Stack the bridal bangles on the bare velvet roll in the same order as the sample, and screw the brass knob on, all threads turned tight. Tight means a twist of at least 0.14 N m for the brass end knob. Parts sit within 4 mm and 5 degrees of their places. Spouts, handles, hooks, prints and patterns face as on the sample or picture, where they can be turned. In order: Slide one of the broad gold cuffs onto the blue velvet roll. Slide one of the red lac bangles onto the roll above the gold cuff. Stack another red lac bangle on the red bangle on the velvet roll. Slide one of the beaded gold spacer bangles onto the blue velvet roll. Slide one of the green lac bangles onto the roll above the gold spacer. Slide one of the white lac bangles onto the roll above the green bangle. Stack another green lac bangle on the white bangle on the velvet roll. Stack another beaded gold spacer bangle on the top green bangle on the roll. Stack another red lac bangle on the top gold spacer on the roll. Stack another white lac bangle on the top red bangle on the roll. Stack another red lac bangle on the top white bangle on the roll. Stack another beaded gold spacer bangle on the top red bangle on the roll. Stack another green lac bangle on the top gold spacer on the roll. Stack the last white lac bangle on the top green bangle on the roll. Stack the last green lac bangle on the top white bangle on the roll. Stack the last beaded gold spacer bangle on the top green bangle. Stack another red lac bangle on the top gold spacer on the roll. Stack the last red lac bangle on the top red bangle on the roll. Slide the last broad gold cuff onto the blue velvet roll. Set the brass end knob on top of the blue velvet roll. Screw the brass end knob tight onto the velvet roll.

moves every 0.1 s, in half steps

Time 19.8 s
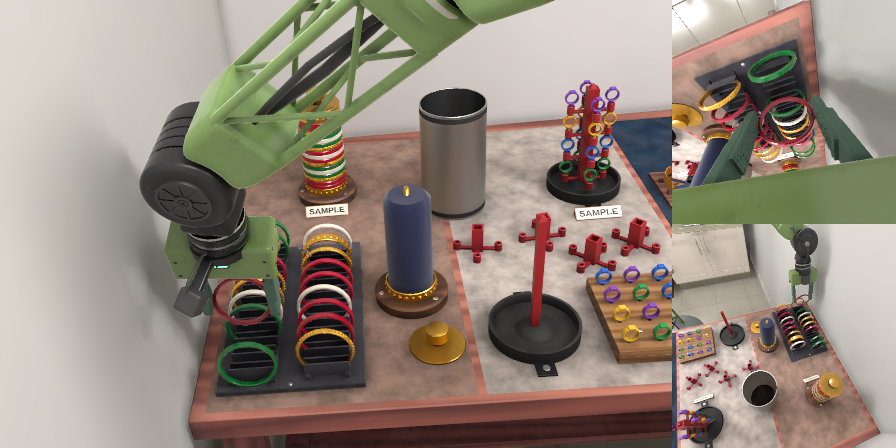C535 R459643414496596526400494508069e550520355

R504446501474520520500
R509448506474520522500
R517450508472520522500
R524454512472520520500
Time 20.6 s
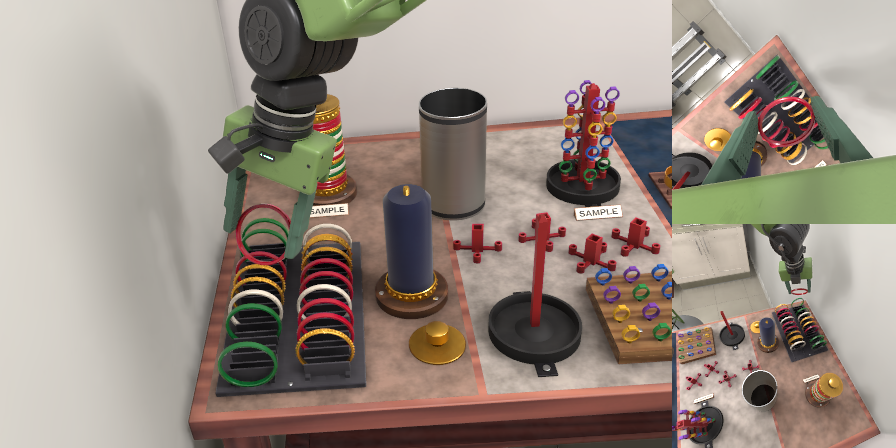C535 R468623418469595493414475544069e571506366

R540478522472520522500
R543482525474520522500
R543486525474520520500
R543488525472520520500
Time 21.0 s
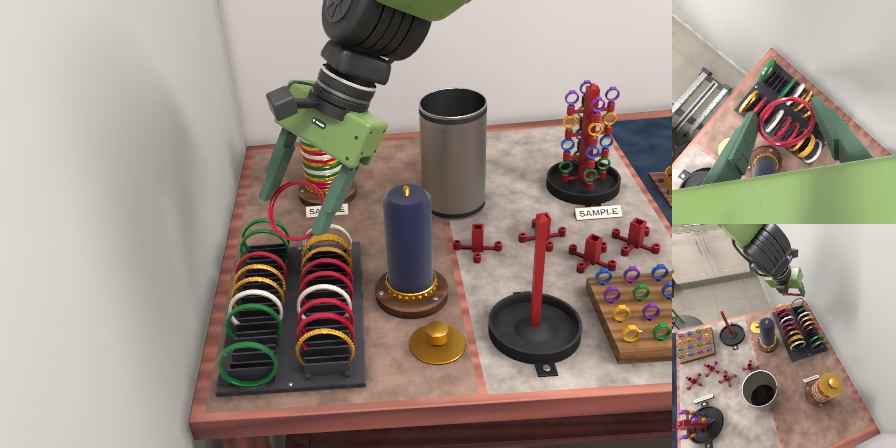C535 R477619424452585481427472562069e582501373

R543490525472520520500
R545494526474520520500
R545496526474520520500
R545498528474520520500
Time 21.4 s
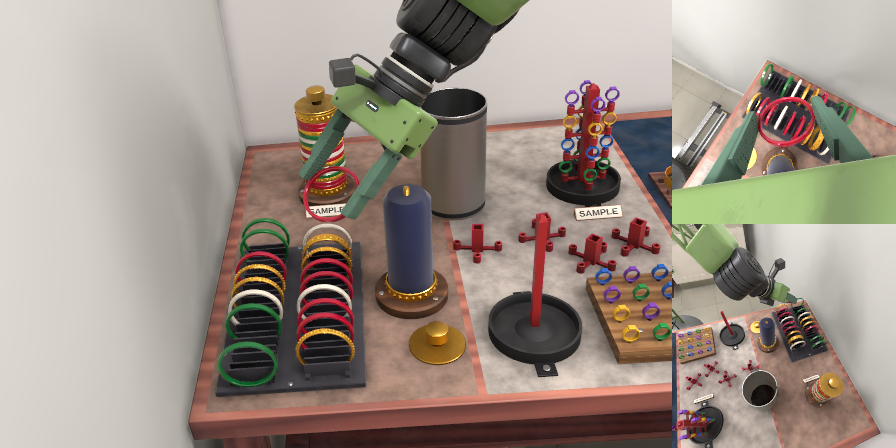C535 R487617429436572474442476578069e591500380

R545500528472520520500
R545502526472520520500
R545504526474520522500
R545506526474520522500
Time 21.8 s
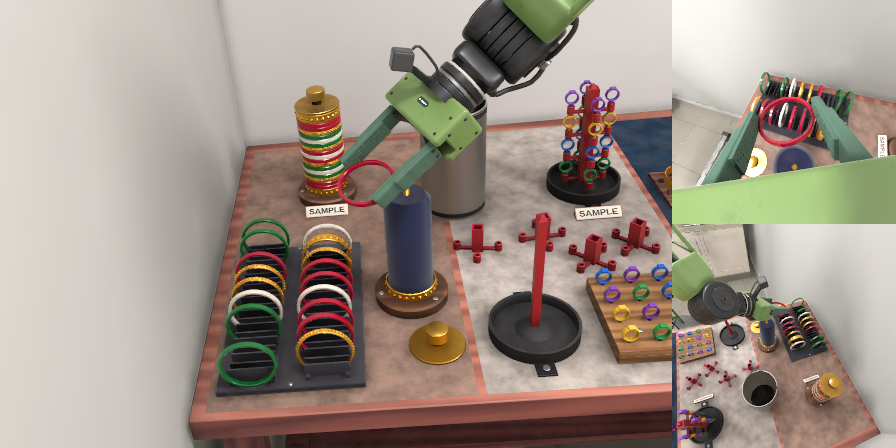C535 R497618435421555472458485590069e598501388

R545508528474518520500
R543510527475518519500
R536510521479516518500
R527508515485512513500
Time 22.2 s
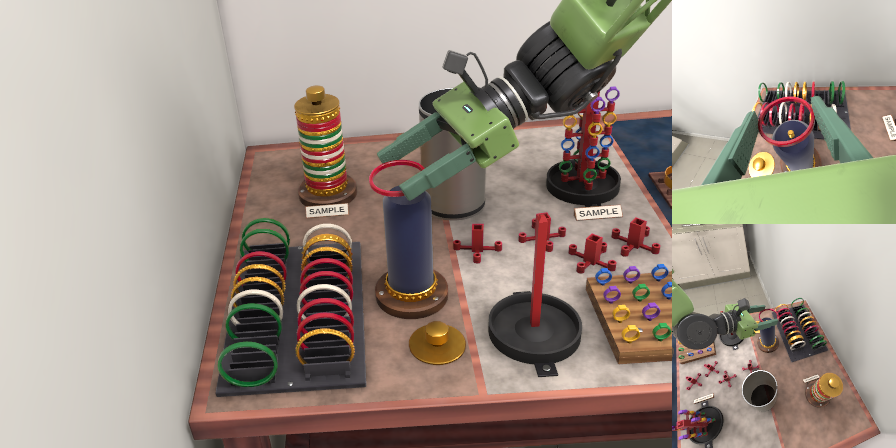C535 R506619440412540475471496596069e603505397

R515506508490506506500
hold
hold
hold
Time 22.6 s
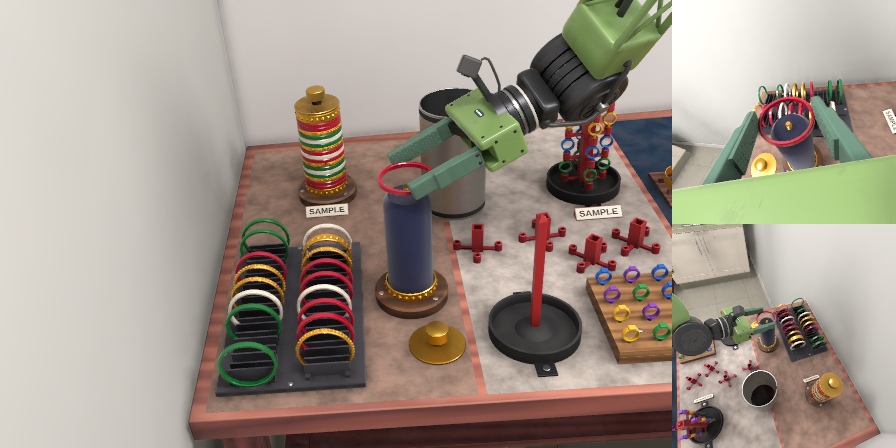C535 R508620442409534476475500597069e604506399

R500520502
R498542501
R498564501
R500576500
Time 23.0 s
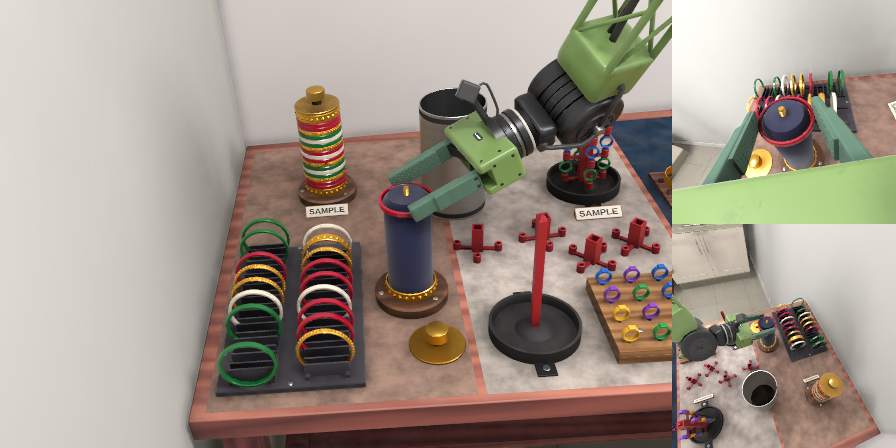C535 R508630442409534476475500597069e601511403

R500588500
R500594500
R500592500
R502586500
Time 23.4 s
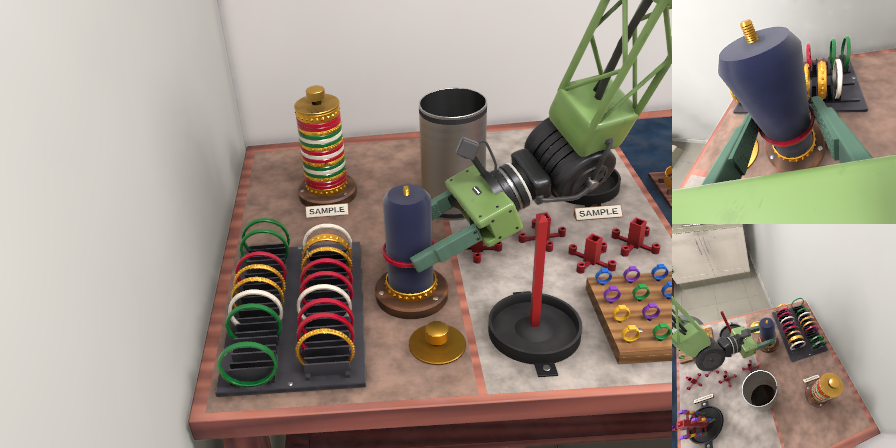C535 R508648442409534476475500597069e595524412

R500566500
R500542500
R500520500
hold
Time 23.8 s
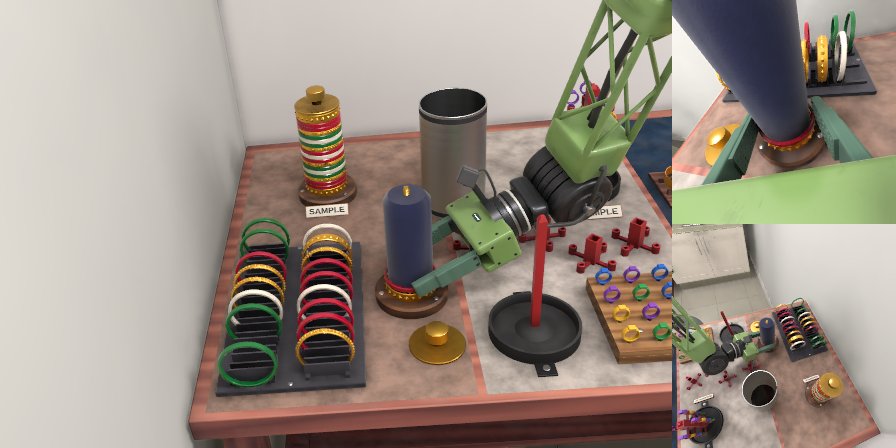C535 R508659442409534476475500597069e592532416

hold
R500500500500500500511
hold
hold
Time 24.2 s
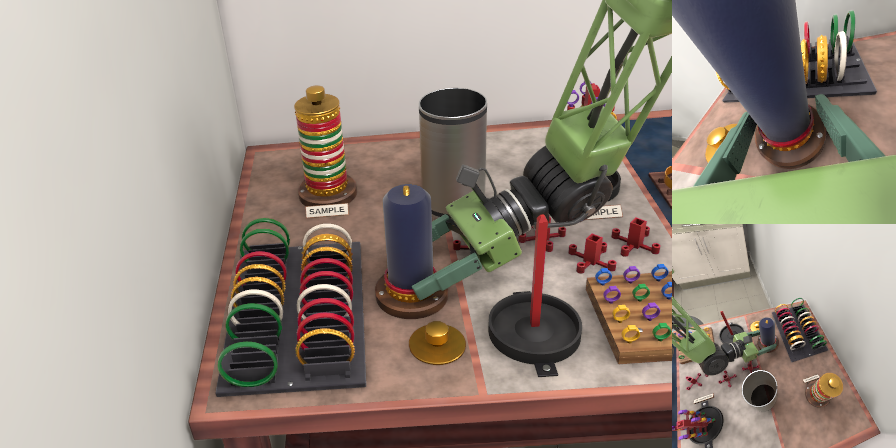C535 R508659442409534476475500597080e592532416

hold
R500496500
R500476500
R500454498502498499500
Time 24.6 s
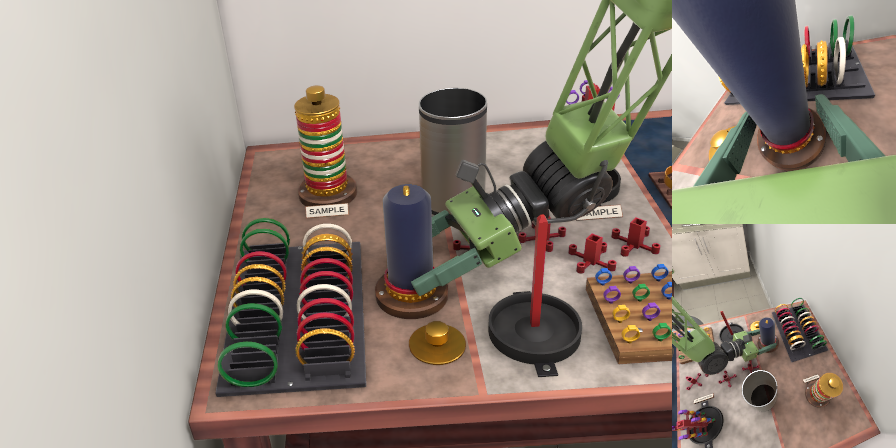C535 R508655442409535476475500597080e593530415

R500444498510492492500
R500444498518486486500
R500440498523480481500
R500438498526478480500
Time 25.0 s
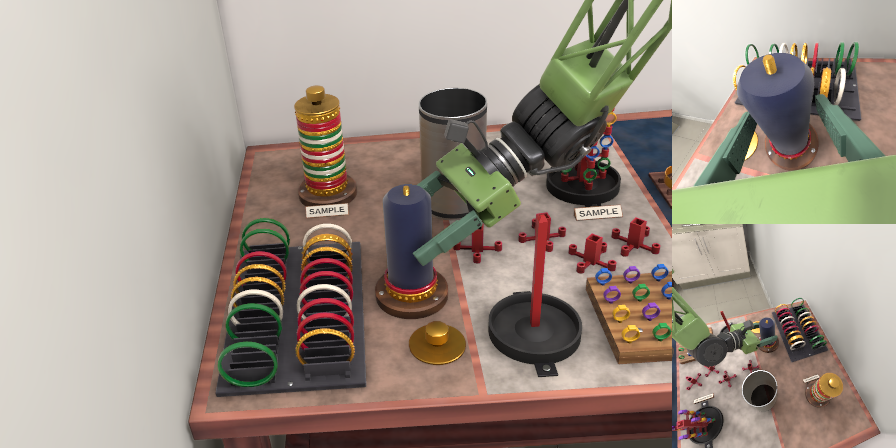C535 R508642442417548472463490592080e597518407

R500440498526478480500
R500438498526480480500
R502438499526480480500
R501438496526478480500
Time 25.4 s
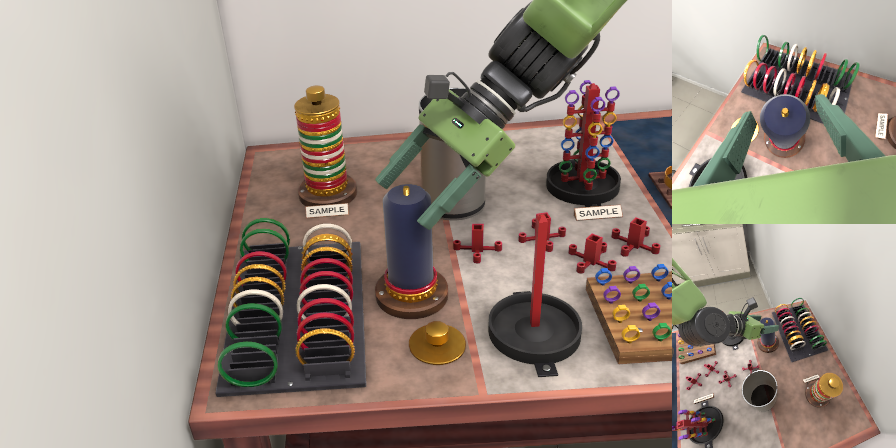C535 R509629441430566471446480582080e600506396

R490442489526478480500
R481448479526478480500
R471460468526480480500
R464474460526480480500
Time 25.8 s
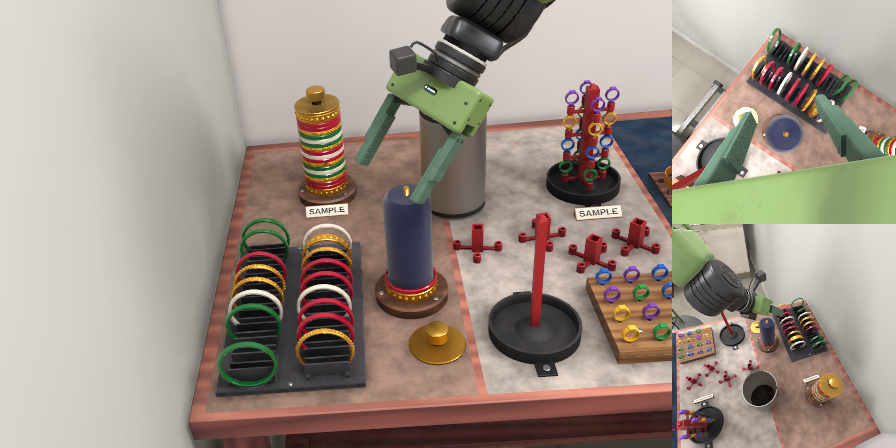C535 R504619436446581475431475567080e598498384

R460486455526478480500
R457498456526478480500
R455510456526480480500
R458516455526480480500
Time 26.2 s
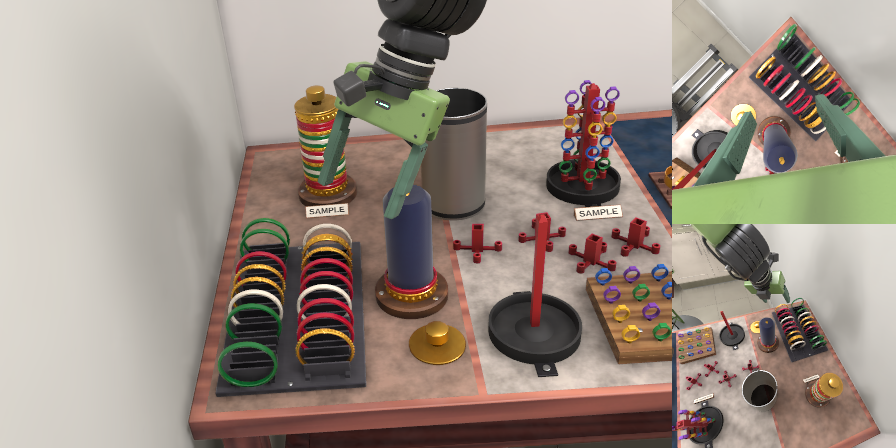C535 R494619426463592484417475550080e590496373

R459524457526478480500
R462532462526478480500
R465542465525478481500
R471548468525480481500
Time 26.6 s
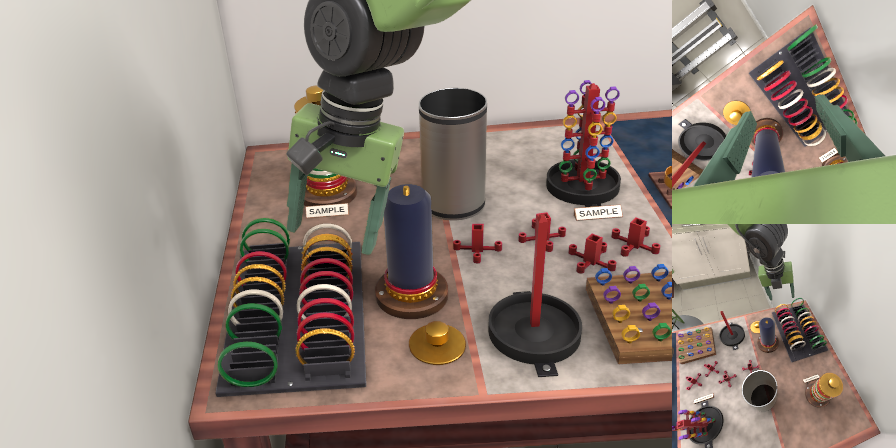C535 R487627418479598498407480530080e579498364

R475554475528480480500
R480558481528478480500
R487562486526478480500
R492562490526480480500
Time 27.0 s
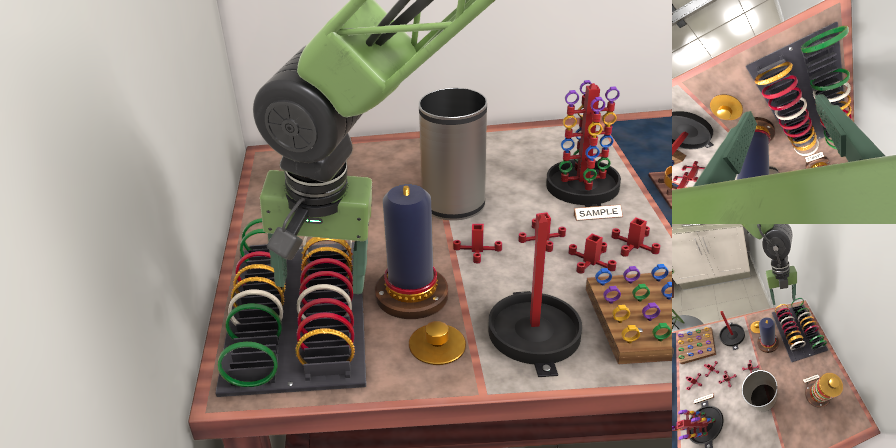C535 R483639414493599515401491512080e567505359

R497562495525482481500
R498560500523482483500
R502560500513490489500
R502560500
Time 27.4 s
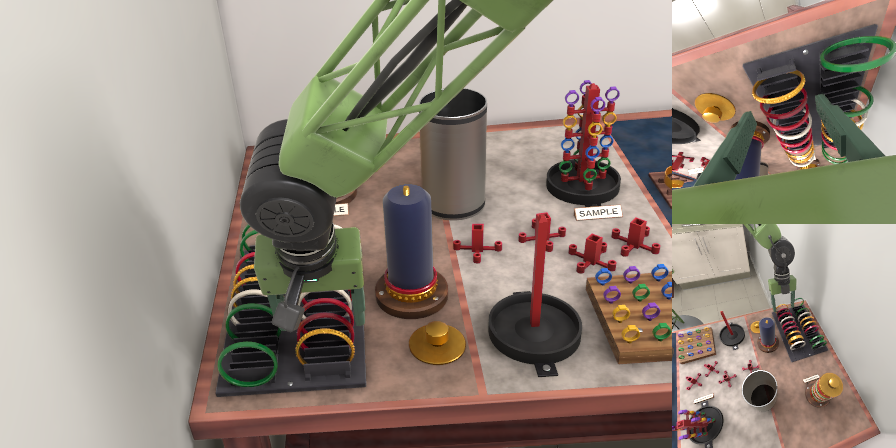C535 R482653413501596528400500501080e558512356

R501554502
R500542500
R500522500
R500508500
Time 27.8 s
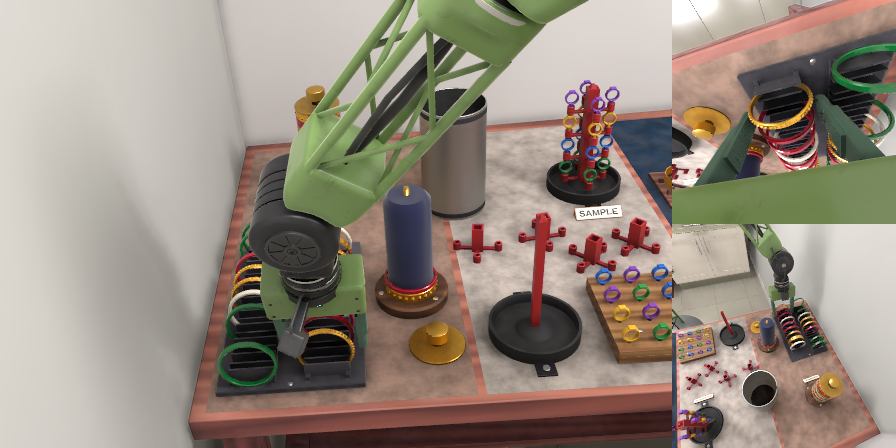C535 R483660414501596528400500501080e554517358

R500500500
hold
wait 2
R500500500500498500486
hold
